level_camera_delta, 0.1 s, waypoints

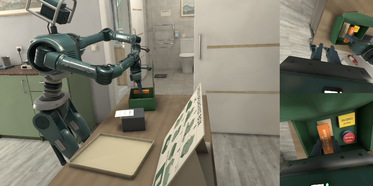R -23 439 1378, 16 99 -1, -1 -1 -100, 31. L -43 339 1562, -2 94 -34, -1 -34 -94, 24. Base. Camera 522, -2 31 95, 100 6 0

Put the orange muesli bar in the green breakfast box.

R504538499501500499491 L501500500 B500500500
